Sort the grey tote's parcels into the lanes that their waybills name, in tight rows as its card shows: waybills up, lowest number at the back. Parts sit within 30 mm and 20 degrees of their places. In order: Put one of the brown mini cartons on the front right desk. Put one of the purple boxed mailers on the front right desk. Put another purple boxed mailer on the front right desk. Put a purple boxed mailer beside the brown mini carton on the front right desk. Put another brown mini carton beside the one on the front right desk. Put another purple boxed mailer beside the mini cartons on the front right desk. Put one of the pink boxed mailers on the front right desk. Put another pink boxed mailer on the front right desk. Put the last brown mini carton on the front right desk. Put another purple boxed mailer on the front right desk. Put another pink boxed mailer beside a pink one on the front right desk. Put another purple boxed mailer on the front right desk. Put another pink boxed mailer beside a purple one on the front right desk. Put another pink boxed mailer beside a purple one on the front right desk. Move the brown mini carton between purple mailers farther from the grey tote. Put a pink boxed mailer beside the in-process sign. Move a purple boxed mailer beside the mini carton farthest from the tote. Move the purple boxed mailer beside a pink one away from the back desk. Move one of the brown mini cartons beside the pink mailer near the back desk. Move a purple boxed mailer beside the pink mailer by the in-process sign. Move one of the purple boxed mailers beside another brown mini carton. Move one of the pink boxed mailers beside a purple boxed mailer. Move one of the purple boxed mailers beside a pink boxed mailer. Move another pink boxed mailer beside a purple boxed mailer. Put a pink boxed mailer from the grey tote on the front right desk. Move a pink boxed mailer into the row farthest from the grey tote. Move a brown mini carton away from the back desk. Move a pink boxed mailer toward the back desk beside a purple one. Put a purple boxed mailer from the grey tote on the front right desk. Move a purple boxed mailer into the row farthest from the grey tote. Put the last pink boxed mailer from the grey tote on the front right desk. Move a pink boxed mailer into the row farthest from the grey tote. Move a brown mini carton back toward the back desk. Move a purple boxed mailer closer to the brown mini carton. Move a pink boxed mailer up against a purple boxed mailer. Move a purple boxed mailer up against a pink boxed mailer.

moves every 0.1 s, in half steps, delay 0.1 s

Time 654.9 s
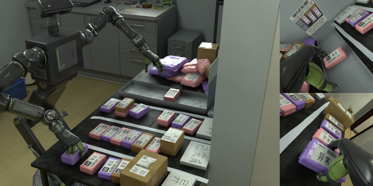C526 R416756596506600497590494457064t515507625i524586625m507586625r490543556l478542551e328669591 L517721771506600496410507543084t515503624i524404626m507404625r490460566l479461560e443640829

hold
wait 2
R503498499
hold
hold
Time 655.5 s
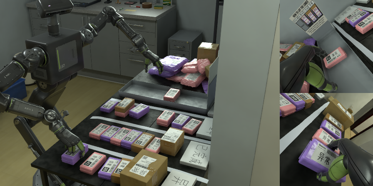C526 R417756596506600497590494457064t515507625i524586625m507586625r490543556l478542551e328670591 L517721771506600496410507543084t515503624i524404626m507404625r490460566l479461560e443640829

hold
R500518500498502499500
R503534497500504500500
R515530493500504500500
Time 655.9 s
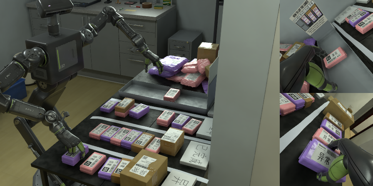C526 R417760596506600497589493456064t515507625i524586625m507586625r490543556l478542551e330672591 L517721771506600496410507543084t515503624i524404626m507404625r490460566l479461560e443640829

R528514486
R528510486
R523512489
R510508495
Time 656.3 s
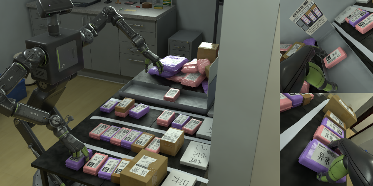C526 R423763593506600496589493455064t515506624i524585625m507586625r490543556l478542551e335675590 L517721771506600496410507543084t515503624i524404626m507404625r490460566l479461560e443640829

hold
R498504499
L501498498502500501500
hold
hold
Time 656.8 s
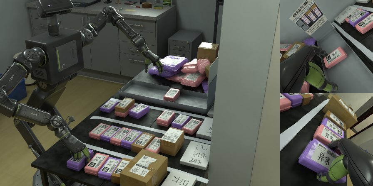C526 R423763593506600496589493455064t515506624i524585625m507586625r490543556l478542551e336675590 L517721771506600497410507543084t515503624i524404626m507404625r490460566l479461560e444640829

R498502499t502527497i500488499m499488498 L515512493
R498498499t501509500i500496500m500496500 L534530486
Rt500499500i500501500m500501500 L553544480
R500494500t500497500i500503500m500503500 L560552479
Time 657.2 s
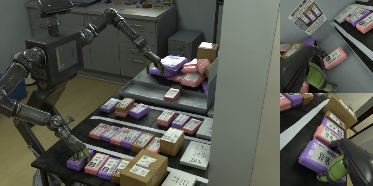C526 R423763593506600496589493455067t515505624i524586625m507586625r490543556l478542551e335675590 L524727768506600497410507544084t515503624i524404626m507404625r490460566l479461560e449649828

R499474502t500495500i500505500m500505500 L563556477
R499448502t500491500i500511500m500511500r500500503l500498504 L565558476501498498500
R501426498t500493500i500508500m500509500r500499504l500499503 L563558477
R506414496t500497500m500505500r500498507l501498506 L560556479
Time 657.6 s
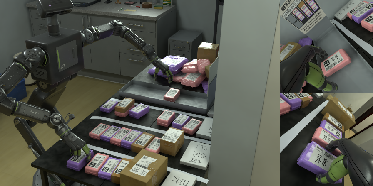C526 R424754593506600496589493455085t515496624i524596625m507596625r490542558l478540553e332671590 L538740763506600497410506543084t515503624i524404626m507404625r490460566l479461560e458669822

R513408492501498498500t500501500r500499504 L551548482e531560460
R518406491m500499500r500500504l500500503e492468499 L539538484
R520408490502498501500r500500502l500500502 L522518493
R520410490r500500502l500500502
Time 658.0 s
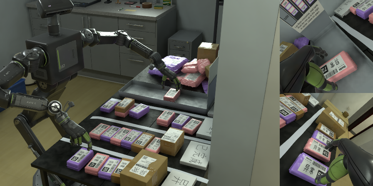C526 R428734591506600497589493456084t515497624i524597625m507597625r490541564l478540558e330664590 L547749760506600497410506543084t515503624i524404626m507404625r490460566l479461560e464679815

R516424491500498500500r500500502 L499496502
R513440494r500500502
R508466496r500499501
L498498499
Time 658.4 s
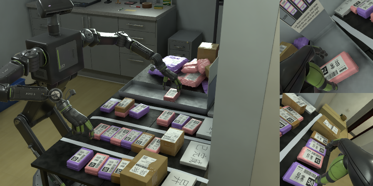C526 R431722590507600497590493457084t515497624i524597625m507596625r490541566l478540559e330662590 L547749760506600497410507543084t515503624i524404626m507404625r490460566l479461560e464679815

hold
hold
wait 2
R496498501 L499496502
hold
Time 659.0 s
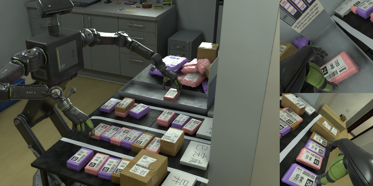C526 R431721590506600497590493456084t515497624i524597625m507596625r490540566l478540559e330662590 L547749760506600497410507543084t515503624i524404626m507404625r490460566l479461560e464679815

L500496500
hold
hold
hold
L501520498500496500500
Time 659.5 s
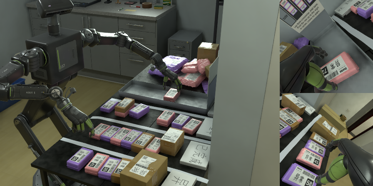C526 R431721590506600497590493456084t515497624i524597625m507596625r490540566l478540559e330662590 L547749760506600497410507543084t515503624i524404626m507404625r490460566l479461560e464679815

L503542497
L503552499500498500500
L502544501
L498528499
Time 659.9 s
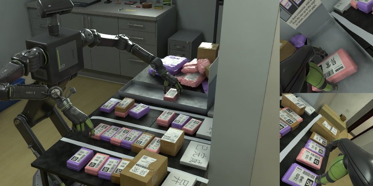C526 R431721590506600497590493456084t515497624i524597625m507596625r490540566l478540559e330662590 L548759759506600497409507541084t515503624i524404626m507404625r490460566l479461560e465685812

hold
hold
hold
Lt500495500i500504500m500505500
hold
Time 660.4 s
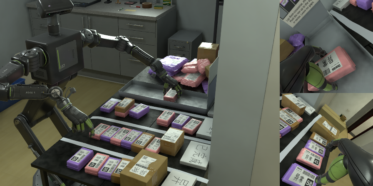C526 R431721590506600497590493456084t515497624i524597625m507596625r490540566l478540559e330662590 L548760759506600497409507541082t515502624i524405626m507405625r490460566l479461560e465686811

R497498501 Lt500495500i500504500m500505500
Lt499496500i500504500m500505500
Lt499496500i500504500m500505500
Lt500496500i500504500m500505500
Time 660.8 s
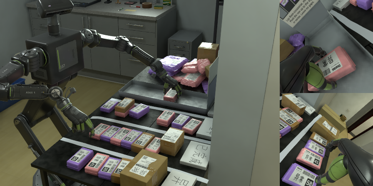C526 R431721590506600497590493456084t515497624i524597625m507596625r490540566l478540559e330662590 L548760759506600497409507541071t515497624i524410626m506412625r490460566l479461560e465686811

Lt500501500i500504500m500501500
Li500504500
Lt500499500i500499500
Lt501484500i500504500m500507499r500500499l500500499
Lt501471498i499510500m500513498r500500497l500500497
Lt502465495i499517499m499517497l501500497
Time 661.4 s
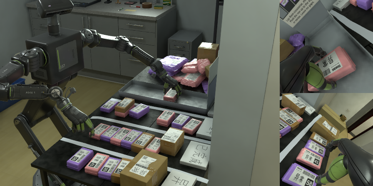C526 R431721590506600497590493456084t515497624i524597625m507596625r490540566l478540559e330662590 L548760759506600497409507541067t515495625i524413626m507413625r490460566l479461559e465686811

Li499517499m499518497r500500497
Lt502466494i499519498m499519496r500500497l501499497
L496482499
L493454495r500500497
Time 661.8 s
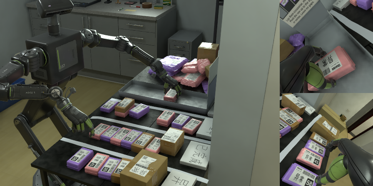C526 R431721590506600497590493456084t515497624i524597625m507596625r490540566l478540559e330662590 L548758759506600498409507541065t515494624i523414625m506414625r490460561l479460555e465685812

L484430484i499517499r500499497l500500498
L469418466
L453430448r500499497l500500498
L439456432
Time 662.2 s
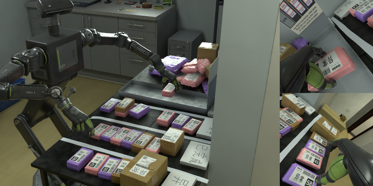C526 R431721590506600497590493456084t515497624i524597625m507596625r490540566l478540559e330662590 L540743751507600498409507541065t515494624i524414625m506414625r490459558l479460552e463679816

L429482423
L429490418497502501500t501466495r500499499l500499499
L428492420
L426494419
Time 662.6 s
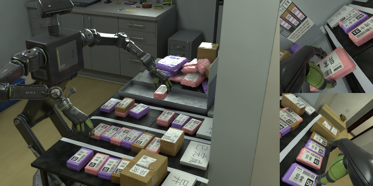C526 R431721590506600497590493456084t515497624i524597625m507596625r490540566l478540559e330662590 L527741735507600497409507542065t515494624i524414625m506414625r490458557l478459551e464683813

L426498419r500499499l500499500e514536465
L426502419502502501500
L428502420
L427508422
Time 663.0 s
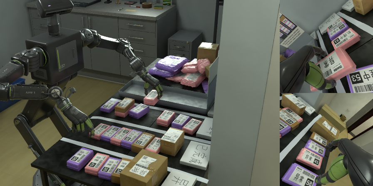C526 R431721590506600497590493456084t515497624i524597625m507596625r490540566l478540559e330662590 L510742716507600497410507542065t515494624i524414625m506414625r490458556l478458551e467692805

L436510429
L444514441500502500500
L461510459
L482506483
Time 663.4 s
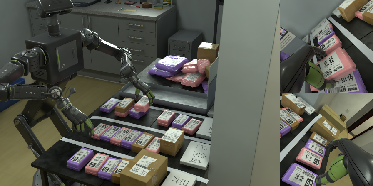C526 R430721589506600497590493456084t515497624i524597625m507596625r490540566l478540559e330662590 L500745704507600497410507543065t515494624i524414625m506414625r490457556l478458551e468702794

hold
hold
hold
hold
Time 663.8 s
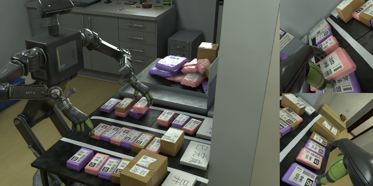C526 R431721589506600497590493456084t515497624i524597625m507596625r490540566l478540559e330662590 L500745704507600497410507543065t515494624i524414625m506414625r490457556l478458551e467702794

hold
L499498502
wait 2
L499512502
L501526503500502500500
L499528502
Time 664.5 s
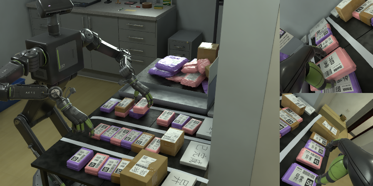C526 R430721589506600497590493456084t515497624i524597625m507596625r490540566l478540559e330662590 L500748704506600497410507544065t515494624i524414625m506414625r490457556l478458551e467703794

L501522503498502499500
L499520502
L499518504e501498503
L499516504e501498503
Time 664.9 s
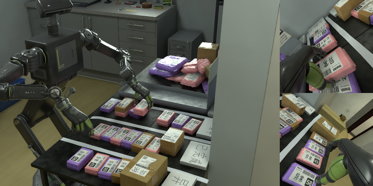C526 R430721590507600497590493456084t515497624i524597625m507596625r490540566l478540559e330662590 L500749704506600497411507544065t515494624i523414625m506414625r490457556l478458551e467703794

hold
R504498506 Lt500474497i499513499m501513498
R518500527 L499508504t500491500i500504500m500505500
R532502553 L499500504t500501500i500499500m500499500
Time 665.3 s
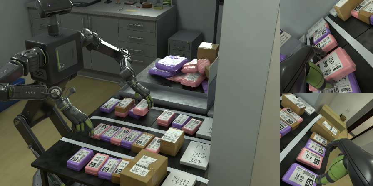C526 R433722593507600497590493456084t515497624i524597625m507596625r490540566l478540559e332663590 L500749704506600497411507544067t515494624i524413625m506413625r490457556l478458551e467703794

R546504575 Lt500503500i500497500m499497500
R554506589 L501496504t500505500i500495500m500495500
R557506598e599520488 L505476516t500509500i500490500m500490500r500500503l501502502
R557506598499498502500e611520496 L512452532t500507500i500493500m501493500r500501504l501502503
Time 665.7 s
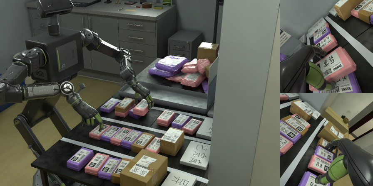C526 R445723612507600497590493457084t515497624i524597625m507596625r490540566l478540559e349667587 L501746706506600497411507544082t515502624i524405626m506405625r490458557l478459552e467701795

R556506595e611518502 L527446558t500503500i500497500r500502507l501502506
R556508595500500500500 L538452581r500501504l500501505
R556508595 L543454591r500500504
R556510595 L542454593r500500502l500500502
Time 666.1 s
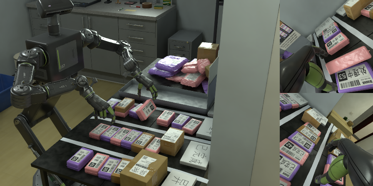C526 R455725630506600497590493457084t515497624i524597625m507596625r490540566l478540559e373672589 L508737721507600497411507544085t515503624i524404625m506403625r490459563l479461557e466688809

R557512594e612522543 L544456593r500500502l500500502
R557514594e609520552 L544458593500498500500r500500502
R555514593e600522560 L544462593
R555516593500500500500e592522566 L544464593r500501501
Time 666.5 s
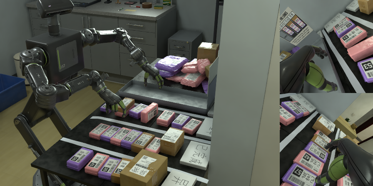C526 R468728651506600497590493457084t515497624i524597625m507596625r490540566l478540559e396677601 L518729741506600497410507544085t515503624i524404625m506403625r490459565l478461559e459669822

R555518593e586522574 L543466595
R555520591e579520578 L542468593
R553520590e571520584 L536472580
R553520590e564520590 L529476563
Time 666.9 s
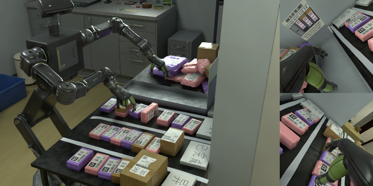C526 R480733672506600497590493457084t515497624i524597625m507596625r490540566l478540559e414681618 L527723761506600496410507544085t515503624i524404625m506403625r490460566l478461559e453655827

R555518591e558514594 L515486535
R555520591e551514598 L502494511
R555520591e545510602
R553518590e533518607
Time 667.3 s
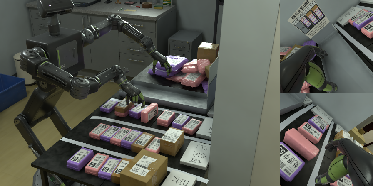C526 R493738692506600497590493457084t515497624i524597625m507596625r490540566l478540559e425684639 L530721765506600496410507544085t515503624i524404625m506403625r490460566l478461559e451653828

R547514580e519526600
R535512563
R519506532
R506500508
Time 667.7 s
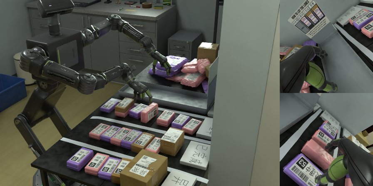C526 R501741706506600496590493457084t515497624i524597625m507596625r490540566l478540559e428687656 L530721766506600497410507543085t515503624i524404625m506403625r490460566l478461559e451653828

hold
hold
hold
hold
hold
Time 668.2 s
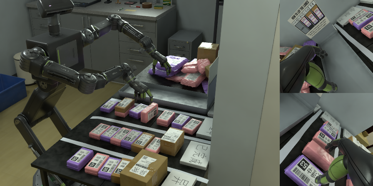C526 R501741705506600497590493457084t515497624i524597625m507596625r490540566l478540559e428688656 L530721765506600497410507544085t515503624i524404625m506403625r490460566l478461559e451653828

L494498498
hold
hold
hold
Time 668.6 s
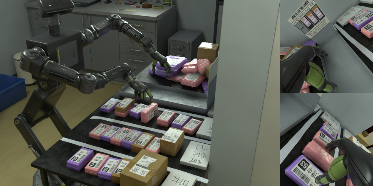C526 R501741705506600497590493457084t515497624i524597625m507596625r490540566l478540559e428688655 L529721765506600497410507543085t515503624i524404625m506403625r490460566l478461559e451652828

R516474491
R534450482
R539442478
R534450480
